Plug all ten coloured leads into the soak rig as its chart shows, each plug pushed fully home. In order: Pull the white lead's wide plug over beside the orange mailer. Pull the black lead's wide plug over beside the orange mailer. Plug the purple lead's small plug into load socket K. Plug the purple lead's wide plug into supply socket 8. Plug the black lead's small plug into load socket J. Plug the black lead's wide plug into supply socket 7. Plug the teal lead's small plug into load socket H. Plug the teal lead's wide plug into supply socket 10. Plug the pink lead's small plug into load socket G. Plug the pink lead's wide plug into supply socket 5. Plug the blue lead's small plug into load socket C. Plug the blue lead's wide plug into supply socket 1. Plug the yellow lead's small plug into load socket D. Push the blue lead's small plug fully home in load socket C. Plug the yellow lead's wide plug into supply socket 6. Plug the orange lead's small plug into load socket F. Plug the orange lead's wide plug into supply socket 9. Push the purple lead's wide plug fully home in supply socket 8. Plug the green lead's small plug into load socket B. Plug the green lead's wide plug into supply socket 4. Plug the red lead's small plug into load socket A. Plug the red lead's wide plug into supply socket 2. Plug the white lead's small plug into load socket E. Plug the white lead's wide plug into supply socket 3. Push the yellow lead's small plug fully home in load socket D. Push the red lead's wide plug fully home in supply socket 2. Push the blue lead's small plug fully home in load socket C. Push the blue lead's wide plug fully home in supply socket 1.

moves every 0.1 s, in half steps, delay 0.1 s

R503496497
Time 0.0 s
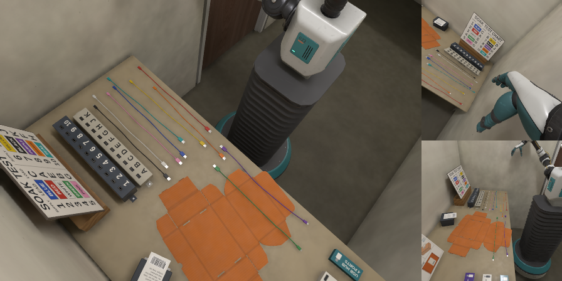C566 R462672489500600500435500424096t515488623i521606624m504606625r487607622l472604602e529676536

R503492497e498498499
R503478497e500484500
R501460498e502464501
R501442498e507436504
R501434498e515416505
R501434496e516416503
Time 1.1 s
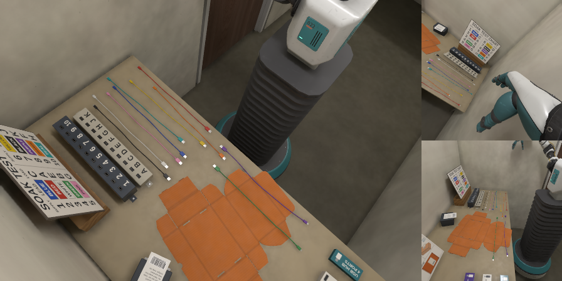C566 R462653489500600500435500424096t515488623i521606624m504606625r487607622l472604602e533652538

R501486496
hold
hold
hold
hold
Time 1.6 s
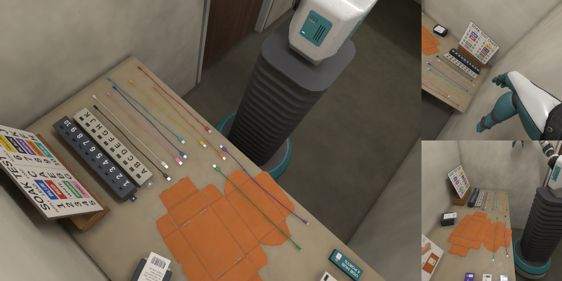C566 R461650489500600500435500424096t515488623i521606624m504606625r487607622l472604602e531652537

hold
Ri499500500m500493500r500499500
Ri497500500m500467494r500480501l501492504
Ri495500500m501444473r501448487l503463506
Ri495500500m502448456r502437457l507439486
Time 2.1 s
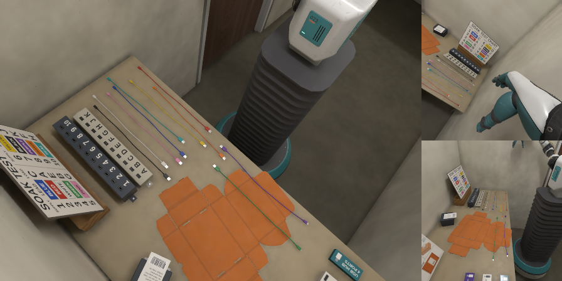C566 R462650489500600500435500424096t515488623i520606624m504596625r487602622l472603603e531652538

Rm501471460r502456447l507445457
Rm501491478r502484459l505472452
Rm501498493r501498486l501496471
Rm501499494r500500498l500501491
Rm500500495r500500498l500500498 E498500
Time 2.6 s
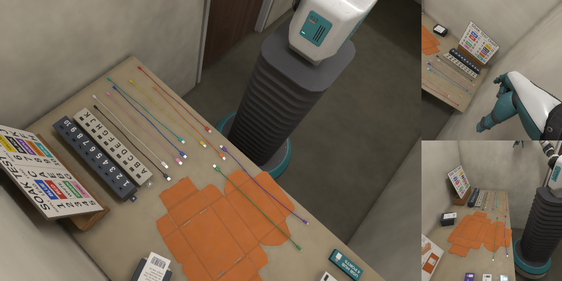C566 R462650489500600500435500424072t515488623i515605624m506544579r490540569l479539562e531652538

Rr500500498l500500498 E481502
Rr500500498 E452505
Rr500500498 E423508
E407509
Rr500501499 E415508
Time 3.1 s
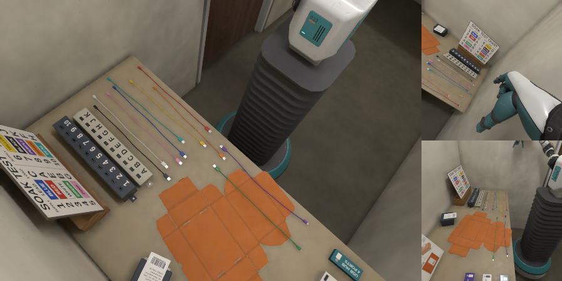C566 R462650489500600500435500424072t515488623i515605624m506544574r490539567l479539559e531651538

E442505
hold
hold
hold
hold
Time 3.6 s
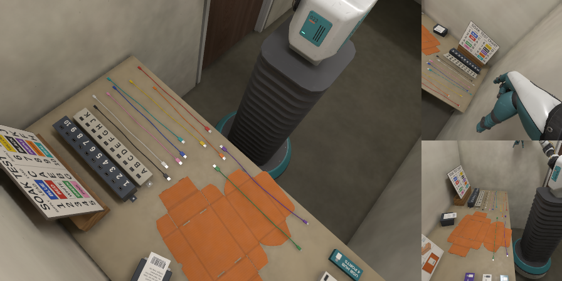C566 R462650489500600500435500424072t515488623i515605624m506544574r490540566l479539559e531651538

hold
hold
R508496469t500503501i500494501
R517496443t500512501i500483498
R523498421i500483497
R522496423t500512500i500485490
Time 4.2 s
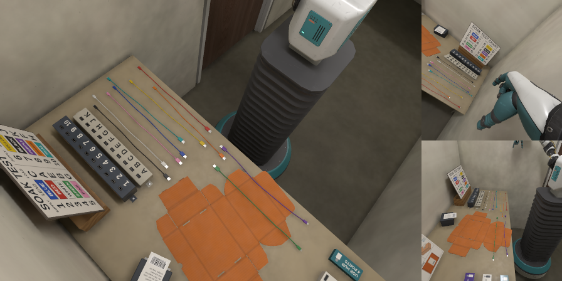C566 R463650483500600500435500424058t515495625i515593624m506544574r490540566l479539559e532648538

R514496446t500509496i501487485
R507496475t500511490i501489487
Rt500512483i501490492
Rt501510485i501491498
Rt501511491i502488500
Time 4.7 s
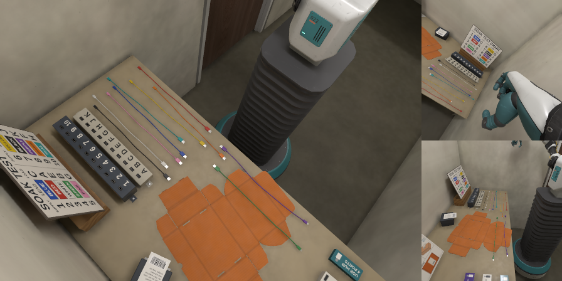C566 R466650475500600500435500424030t516513612i516573607m506544574r490540566l479539559e535641536

Rt501510497i501489500
Rt501512499i500495500
R504492493t501509500i500496500
R504492493
Rt500505500i500499500
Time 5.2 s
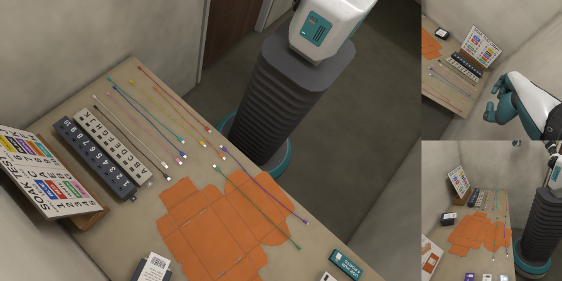C566 R466650475500600500435500424009t517529606i518562608m506543574r490540566l479539559e535641537

Rt500499499i501494498m500500499r500500499
Rt500498500i500499500m500500501r500500499
Rt500501499i500498499m500500501
Rt500501501i500502501m500500501r500500501
Rt500502500i500499500 B502505506
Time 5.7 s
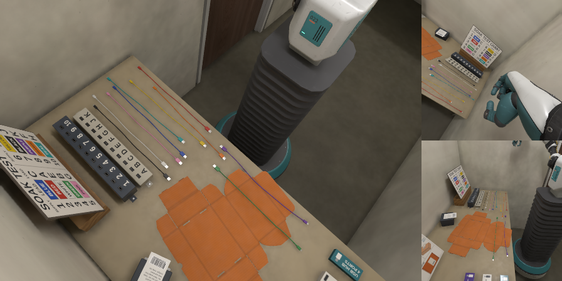C566 R466650474500600500435500424006t517530606i518559607m506543574r490540566l479539559e536640536

Rt501506497i501494497m500500498r500500498l500500499 B507514519
Rt500501500i500499500m500501500r500500499l500500501 B512526535
Rt500501501i500502501r499500500 B517537549
Rm500500501r500500501l500500501 B520547561
B523555571
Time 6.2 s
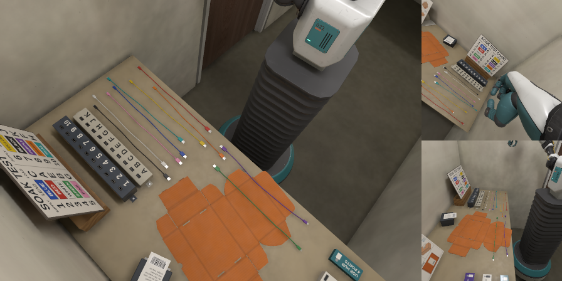C566 R470650447500600500443500418003t518533606i518559608m506544574r490540566l478539560e534639519

B524559576
B524559576
B523556573
B521551567
B517542556
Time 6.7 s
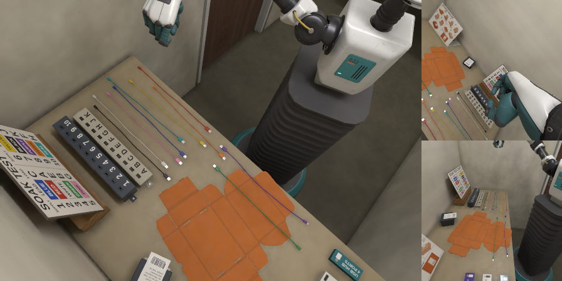C566 R493650379500600500466500406004t518533607i518560608m506543574r490540566l478539560e534640468

B514532543
B509520527
B504509512
hold
hold
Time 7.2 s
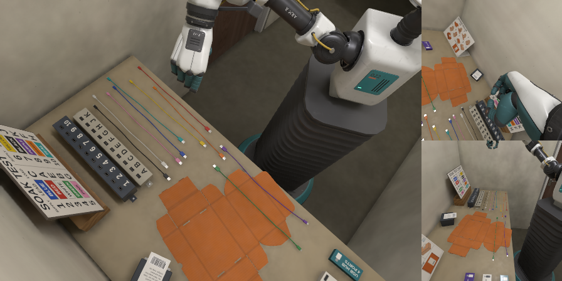C566 R507650354500600500477500403004t518533607i518560608m506543574r490540566l478539560e540641442

hold
hold
hold
hold
hold
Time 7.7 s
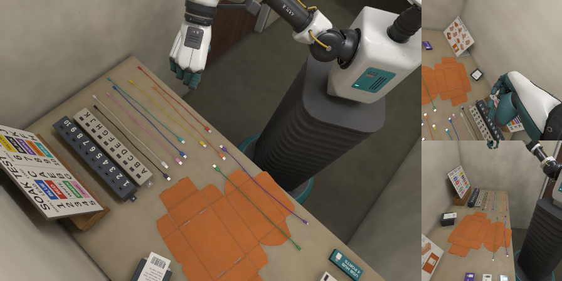C566 R507650355500600500477500403004t518533607i518560608m506543574r490540566l478539560e540640442

hold
hold
hold
hold
R504498496
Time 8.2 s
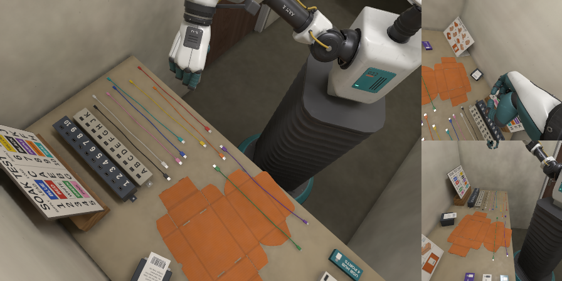C566 R506650355500600500477500403004t518533607i518560608m506543574r490540566l478539560e540640442

R497504489499500499500
R485516478497502497500
R469532466494502495500
R457550455490504493500
R446568443487506491500
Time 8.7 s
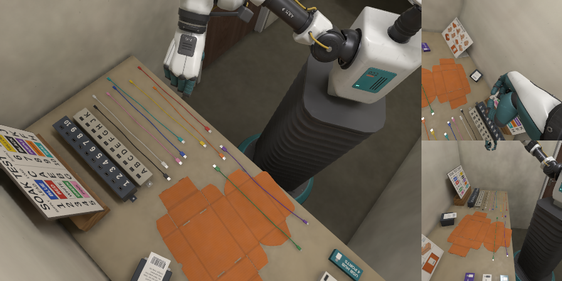C566 R503654351502600497476498403004t518533607i518560608m506543574r490540566l478539560e538641440

R436588437485510489500
R429610435487512488500
R425632437487514488500
R424654444487518488500
R424678453490520488500e480610463
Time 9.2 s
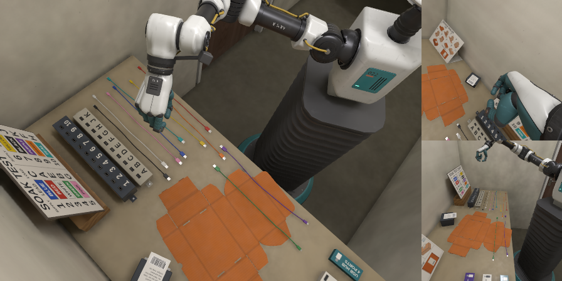C566 R487678337512598486467490406004t518533607i518560608m506543574r490540566l478539560e531657431

R430698466492522488500
R438712485495524490500
R450722501497526492500
R463722520501526493500
R478718536504524496500
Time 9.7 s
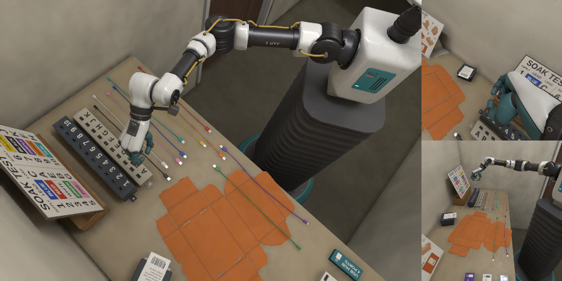C566 R472726331518596478450490414004t518533607i518560608m506543574r490540566l478539560e528683424

R492706547506522497500
R503690557507518498500
R511666559508516497500
R515638554507514498500
R518606546507510498500
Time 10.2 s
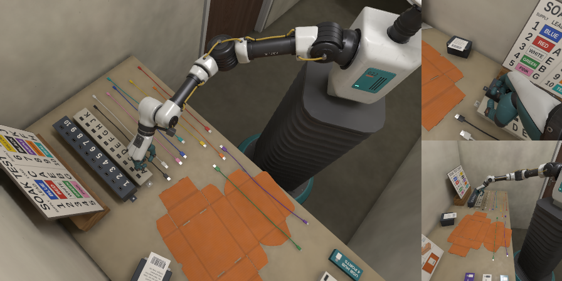C566 R470771343519596480437496422004t518533607i518560608m506543574r490540566l478539560e534706424

R516574536506508500500
R511538521
R506512508
hold
hold
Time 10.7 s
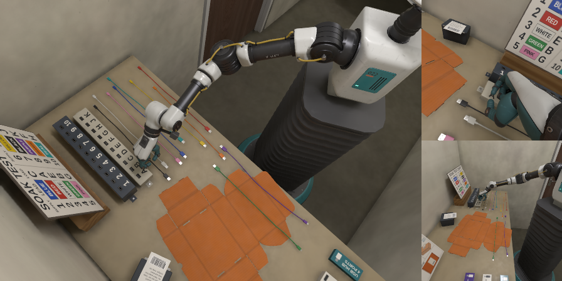C566 R472784349518597482434499425004t518533607i518560608m506543574r490540566l478539560e538713425

hold
R504496501
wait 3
R511516515501502501500
R520540529503504503500
R527560541504506501500
R529562540503506500500
R527558533
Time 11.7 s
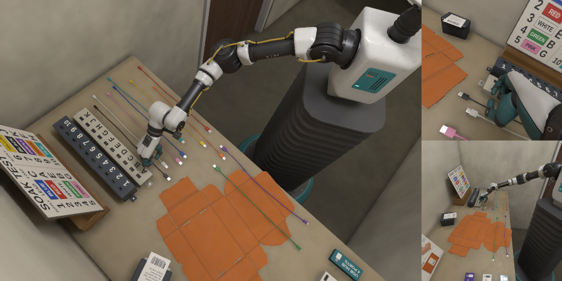C566 R474791353517597483432499426004t518533607i518560608m506543574r490540566l478539560e540715429

R522550523
R515530511
R507512504
hold
hold
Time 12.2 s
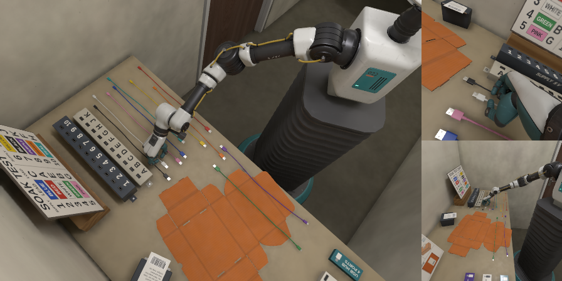C566 R478802358517597483431500428004t518533607i518560608m506543574r490540566l478539560e543720430

hold
R506502497
R507510495
R510518495
R508518497
R507510495
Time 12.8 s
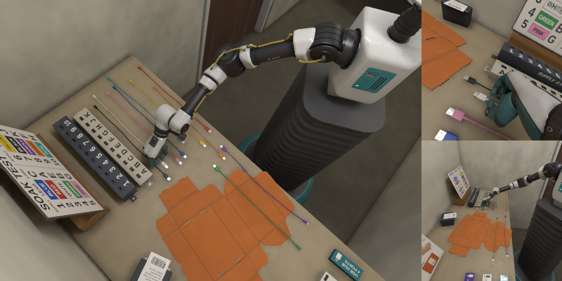C566 R478804358517597483431500428004t518533607i518560608m506543574r490540566l478539560e544722428

hold
hold
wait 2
R504500501
R504504501
R504508498
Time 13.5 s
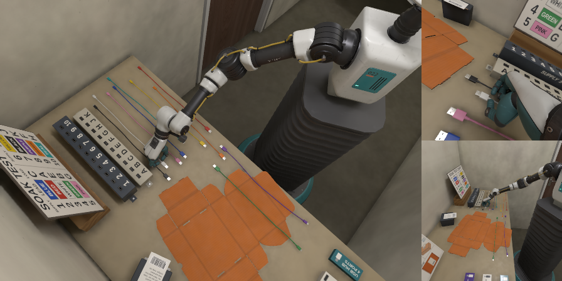C566 R479806357517597483431500428004t518533607i518560608m506543574r490540566l478539560e545723427

R504506498
R503506500
R504496498
R504494498
Ri499500500
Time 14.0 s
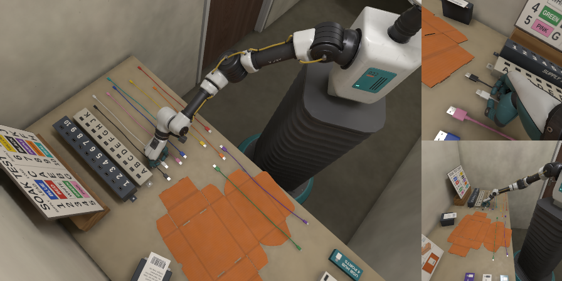C566 R479807357517597483431500428003t518534606i519560608m506543574r490540566l478539560e546725425

R503496500i499500500
hold
hold
R504500501
R504504501t500505500i501495500
hold
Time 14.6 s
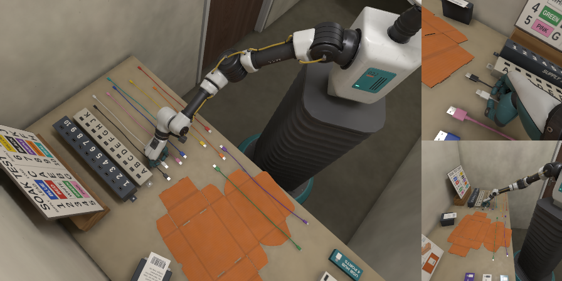C566 R479807357517597483431500428003t518533607i518560608m506543574r490540566l478539560e545724426

R504502501500500500500t500504500i501495500
Ri501495500
Ri500495500
Rt499501500i500495499
Ri499500500
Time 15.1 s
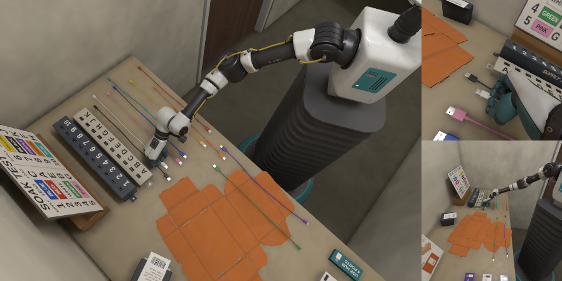C566 R478807357517597483431499428000t518538606i519554608m506543574r490540566l478539560e546725425

Rt500501499i500497499l501500499
Rt501503498i501496498m500500498r500500498l501500498
R504498501m500500497r500500497l501500497
R506492503m500500497
R506484503m500500497r500500497l500500497
R504474501i501496498m500500497
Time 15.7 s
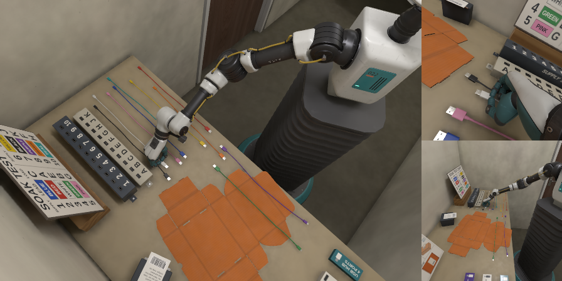C566 R479807358517597483431500428000t518538606i519553608m506543571r490540563l479539557e545724426

R503462500t500504498m500500497r500500497l500500498
R504454498t500502499i500497498m500500497r500501498l500501498
R506446500m500501498
R504442498l500501499
R503448500r499501499
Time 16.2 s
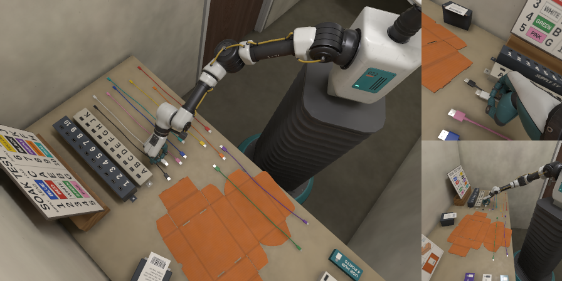C566 R479798358517597483431500428000t518538606i519552608m506544567r490541560l479540554e542718432

R504462498
R506478500
R504488498
hold
hold
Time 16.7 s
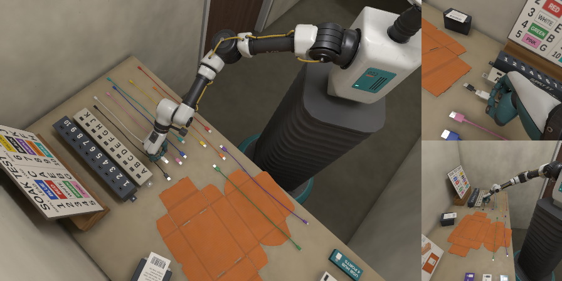C566 R479792358517597483431500428000t518538606i519552608m506544567r490541559l478540554e539711435

R526506483501498499500
R549516467503496497500
R574522446
R583518435501498499500
R590514425
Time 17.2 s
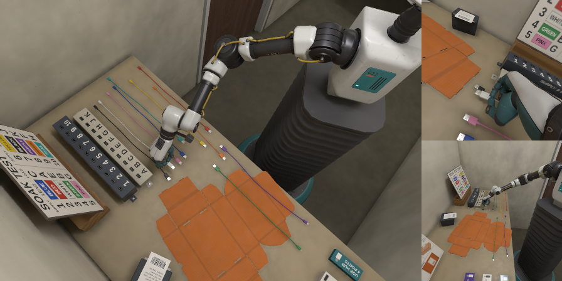C566 R487796351519597485432502426000t518538606i519552608m506544567r490541559l478540554e542716434

R590510419
R588510418499502501500
R589510416
R589512416
R590510419499500501500
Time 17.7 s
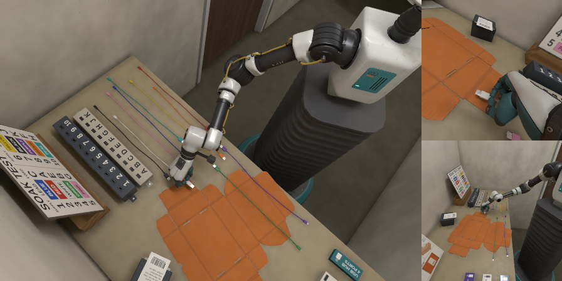C566 R508799333519597484432501427000t518538606i519552608m506544567r490541559l478540554e554733428

R590508419
R590502419
R588496418
R588494418500502500500
R587496419
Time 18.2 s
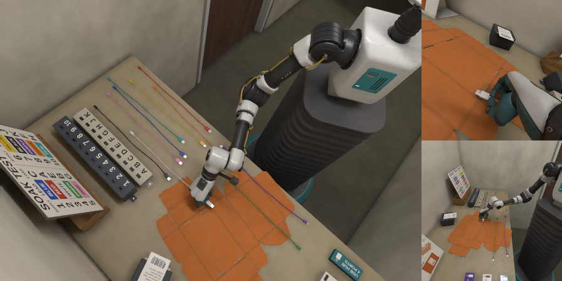C566 R528800314518597484432500427000t518538606i519552608m506544567r490541559l478540554e571747413

R591498418499504501500
R590502419499502501500
R591504421
R591502423
R591498426
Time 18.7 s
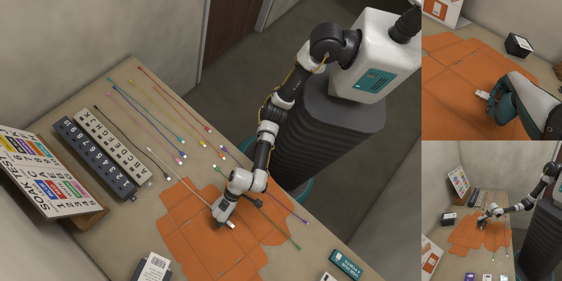C566 R549801295518597483431500428000t518538606i519552608m506544567r490541559l478540554e590752395

R591498429500498500500
R587502431
R578510438
R567516447
R553516459
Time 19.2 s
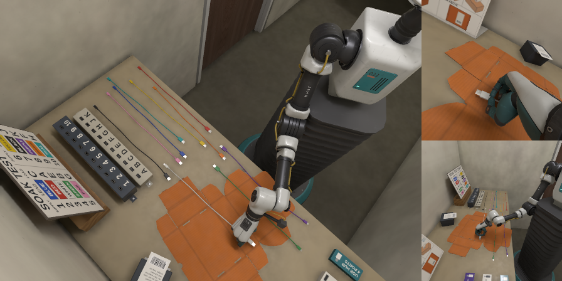C566 R568803279518597484431500427000t518538606i519552608m506544567r490541559l478540554e605749380

R542512468499498501500
R527504482
R514500494
hold
hold
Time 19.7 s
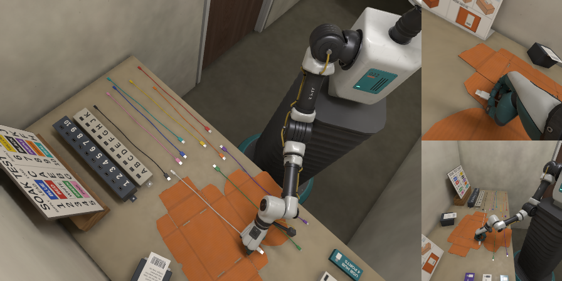C566 R575805273517597483432500427000t518538606i519552608m506544567r490541559l478540554e610747374

hold
hold
R500498503
hold
R500498503
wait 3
R507500495501500499500
R511502491501502499500
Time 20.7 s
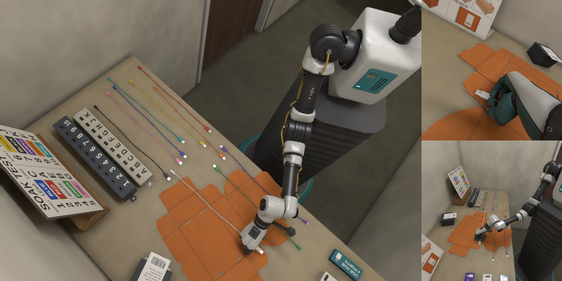C566 R575806273517597483432500427000t518538606i519552608m506544567r490541559l478540554e610747374

R511500491t500501499i500500499m500500502r500500502l501500502
Rt500498500i500505500r501498503l501499504
Rt500496500i499507500m500498505r501497504l500500503
Rt500496501i499507501r500498504l500500503
Rm500499504r500500502l500500502
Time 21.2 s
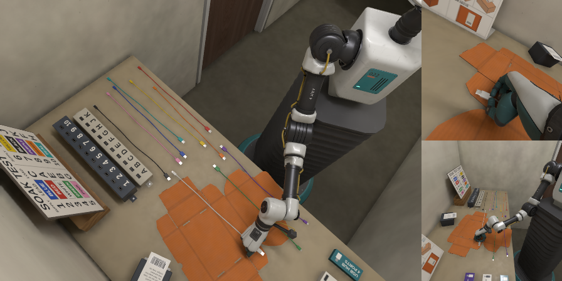C566 R576806272518597484431501427000t518536606i519556607m506544569r490540562l479540557e610746372

R501494501r500501501
R501488501m500501502r500501501
R501476501l500499501
R501464501r500501501
R503458503r500501501
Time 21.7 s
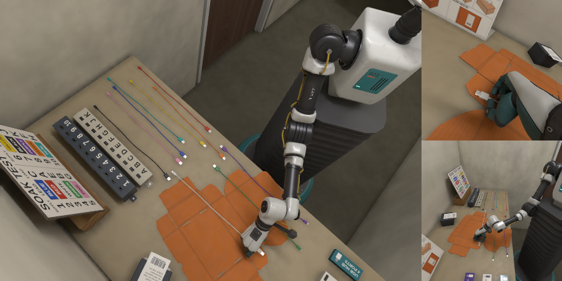C566 R576805272518597484431501427003t518534607i518561608m506543573r490540565l479539559e610746373

R503468503
hold
R503494500
hold
hold
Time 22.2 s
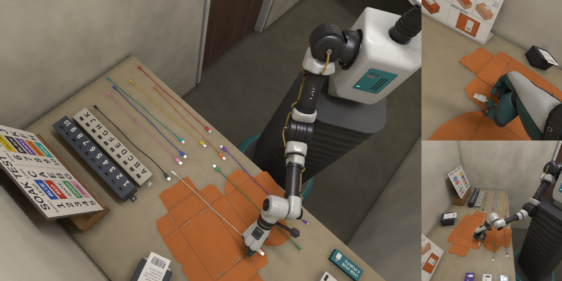C566 R576800272518597484431501427004t518533607i518561608m506543574r490541566l478539560e611746373

hold
R478486515
R452476532499500501500
R423474549
R412480558
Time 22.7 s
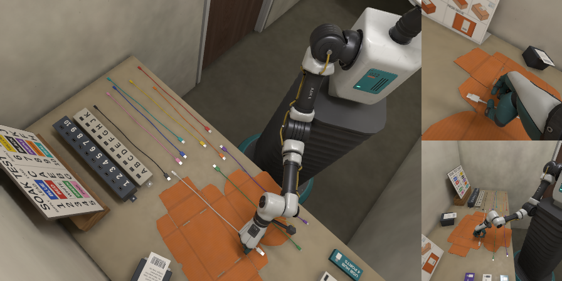C566 R570797275518597483431500428004t518534607i518561608m506543574r490541566l478539560e609747375

R405492565500502500500
R403498571
R404502573500504500500
R404502573
R406498574
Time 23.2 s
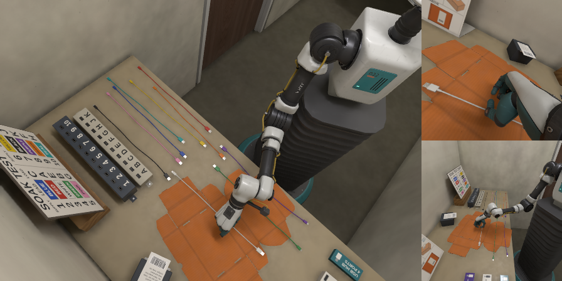C566 R548797290517597483430500429004t518534607i518561608m506543574r490541566l478539560e593751388

R406492577
R407490578500498500500
R410492578501496499500
R410496581
R413500581503498497500
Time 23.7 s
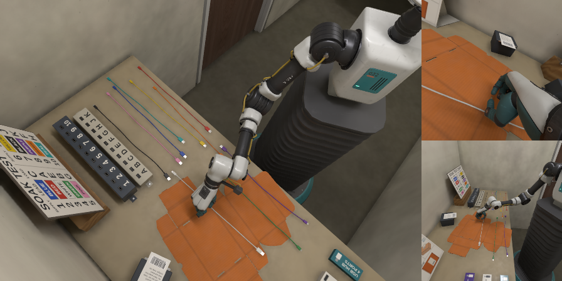C566 R526796308518597483431500428004t518534607i518561608m506543574r490541566l478539560e574748404

R412506582
R412510582504502498500
R412510579501506499500
R412504579500508500500
R410496578499508501500
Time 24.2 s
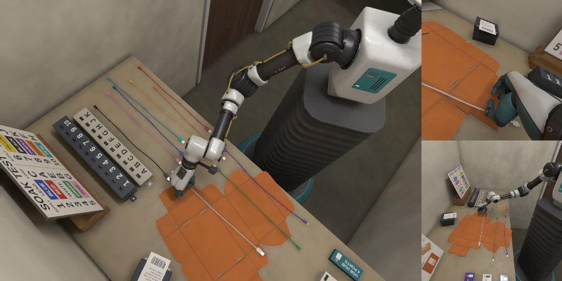C566 R505798327520597484430503429004t518534607i518561608m506543574r490541566l478539560e558738418

R410490575500508503500
R414484571500510503500
R422484562499510504500
R446504545497508503500
R467522527
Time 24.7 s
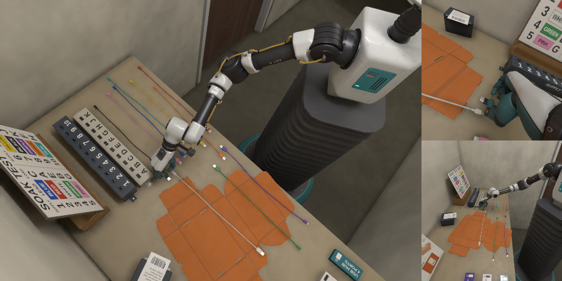C566 R485797343516597482425501434004t518534607i518561608m506543574r490541566l478539560e547727426

R488524510
hold
hold
hold
hold
hold
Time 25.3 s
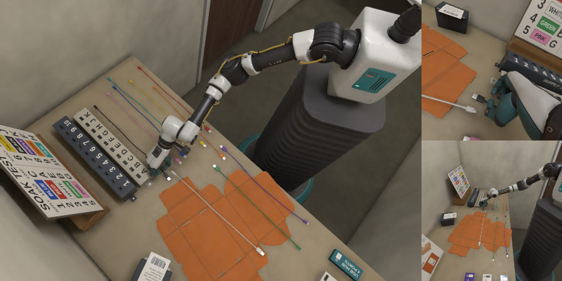C566 R482800345516597481424500435004t518534607i518561608m506543574r490541566l478539560e547727424

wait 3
R506502500501502501500
R510512498
R513518498
R510520498500502500500
R507518498
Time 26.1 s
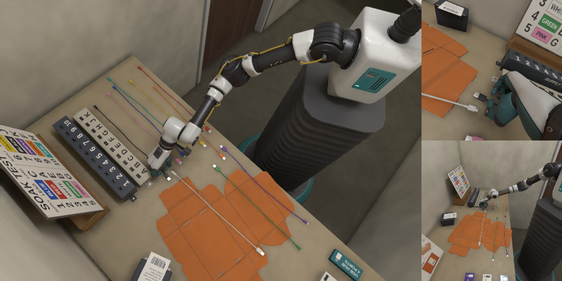C566 R482803345515597482424500435004t518534607i518561608m506543574r490541566l478539560e549729423

R504516498
R503512500
R503510500
R503508500
R503504500
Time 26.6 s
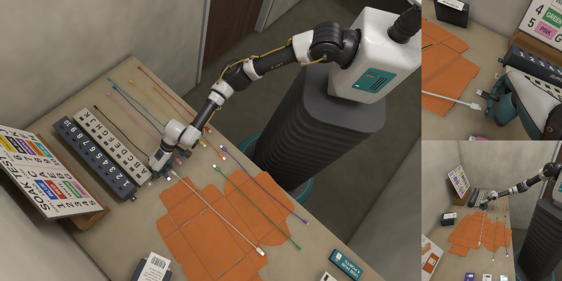C566 R483807345516597482423500436004t518534607i518561608m506543574r490541566l478539560e551731420

hold
hold
hold
Rt500504500i501495500
hold
